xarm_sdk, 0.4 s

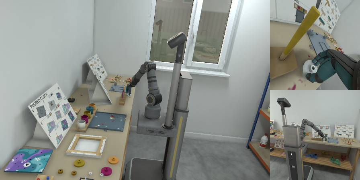R 296 -385 841, 0 0 -100, 52 -86 0, 36, tips 12 15 104, 18 63 105, 3 63 105. Base. Camera 177 1662 1625, 3 -94 -34, -99 -6 9
arm.set_servo_cartesian([295.9, -385.2, 840.7, 180.0, 0.3, 31.2])
arm.set_gripper_position(376)
arm.move_thumb(12.4, 14.9, 103.8)
arm.move_index(18.0, 62.9, 104.8)
arm.move_middle(3.0, 63.4, 104.8)
base.move(0.0, 0.0, 0.0)

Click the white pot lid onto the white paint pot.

arm.set_servo_cartesian([295.8, -384.8, 839.2, 180.1, 0.3, 31.2])
arm.set_gripper_position(262)
arm.move_thumb(12.5, 20.2, 104.6)
arm.move_index(18.0, 56.7, 105.6)
arm.move_middle(3.7, 57.5, 105.5)
base.move(0.1, 0.0, 0.0)
